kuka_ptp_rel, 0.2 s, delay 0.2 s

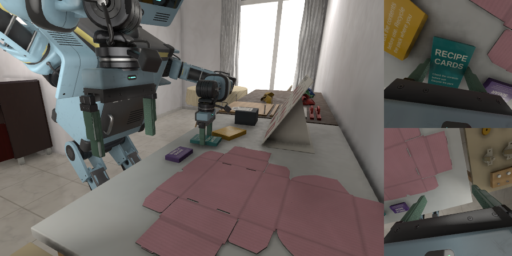R joints -6 128 30 104 119 -74 31, 484 -375 201, 0 0 -100, 0 -100 0, 110. L joints 98 39 -85 126 73 -93 95, 377 137 19, -1 1 -100, 16 -99 -1, 80. Torso joints 385. Base. Camera 773 -626 331, -50 82 -30, 86 52 0

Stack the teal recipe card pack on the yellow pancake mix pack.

R: PTP_REL {A1 -0.02, A2 -0.02, A3 -0.01, A4 -0.04, A5 0.00, A6 0.00, A7 -0.05}
L: PTP_REL {A1 0.11, A2 4.58, A3 2.75, A4 0.30, A5 1.90, A6 -0.70, A7 7.64}
L: GRIP(77.2)
